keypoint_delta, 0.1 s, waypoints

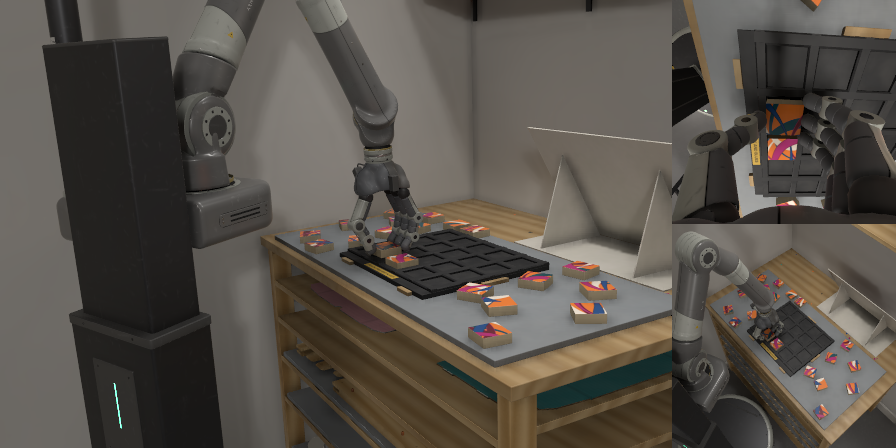R 78 421 1508, 3 100 2, 90 -3 43, 46, tips 0 -35 176, 30 33 178, 0 34 178, -30 33 178. Base. Camera 482, -2 24 97, 100 6 0

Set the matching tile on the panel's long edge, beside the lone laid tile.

R500504500513499506486500494t500505499i500499500m500497499r500499500 B500500499
